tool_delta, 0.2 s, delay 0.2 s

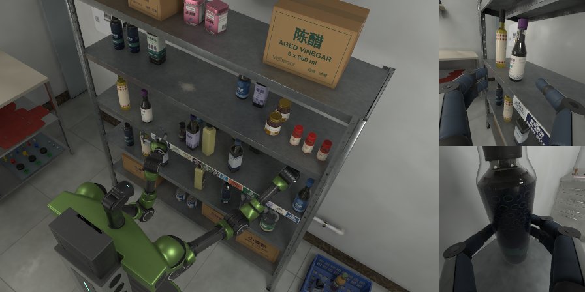R 641 1381 1135, 95 26 19, 19 0 -98, 53, tips 0 -35 144, 12 35 146, -12 35 146. L -261 1386 1325, -42 0 91, 91 0 42, 81, tips 0 50 146, 12 -49 146, -12 -48 147. Base. Camera 2442, 6 74 67, 100 -8 0

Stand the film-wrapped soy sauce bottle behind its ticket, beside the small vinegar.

R484500433500500500485t500528492i500476494m500477495 L500500500500500500499t500501500i500499500m500499500 B500500500
